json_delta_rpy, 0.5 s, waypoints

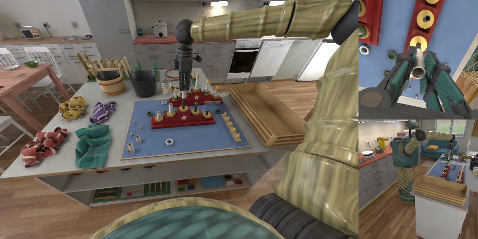R 687 -261 266, 0 0 -100, -97 23 0, 17. Base. Head -20 43. Camera 128 -29 592, 69 -25 -68, -34 -94 0

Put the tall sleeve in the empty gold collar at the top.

{"arm": {"position": {"x": 0.0, "y": -0.5, "z": -65.9}, "rotation": {"roll": 0.0, "pitch": -0.1, "yaw": 0.0}, "grip": 0.12}, "base": {"forward": -0.1, "left": 0.0, "turn_left": 0.0}}
